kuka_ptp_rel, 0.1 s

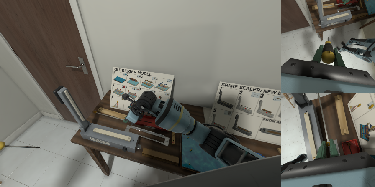R joints 53 18 -51 95 -131 77 -8, 493 -7 125, 25 46 -85, 88 -47 1, 13. L joints 100 100 -74 127 -67 78 -27, 316 390 352, 27 -39 -88, -82 -57 0, 33. Torso joints 508. Base. Head -10 41. Camera 108 -15 642, 74 -14 -66, -18 -98 0

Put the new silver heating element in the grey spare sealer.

R: PTP_REL {A1 -2.11, A2 1.10, A3 -0.06, A4 3.87, A5 -0.97, A6 0.86, A7 1.22}
R: GRIP(0.2)
L: GRIP(0.0)
